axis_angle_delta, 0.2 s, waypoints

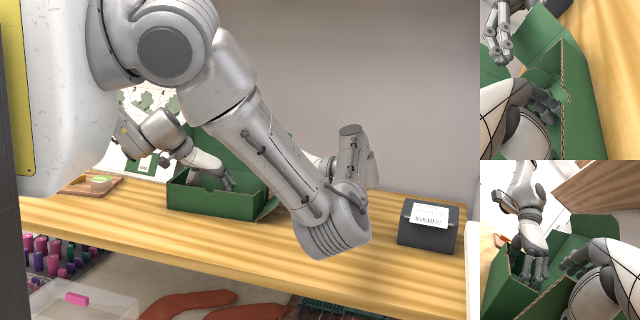R 633 -313 82, 30 60 -74, 33 67 67, 104, tips 9 -10 133, 25 112 135, 7 113 135, -11 114 132. L 641 -154 21, 25 4 -97, -28 96 -3, 60, tips 13 -16 134, 28 -92 136, 7 -92 135, -11 -93 132. Base. Camera -566 -444 540, 93 16 -31, 18 -98 3

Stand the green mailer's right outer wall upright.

right position: -0.1 0.1 0.0; thumb: 0.0 0.1 0.0; index: 0.0 0.0 0.0; middle: 0.0 0.0 0.0; ring: 0.0 0.0 0.0
left position: 0.1 0.2 -1.1; rotation: 0.57 -0.24 -0.78 0.7; gripper: 6.5; thumb: -0.1 0.5 0.0; index: -0.1 0.1 0.1; middle: 0.0 0.0 0.0; ring: 0.0 0.0 0.0
base: 0.0 0.0 0.0
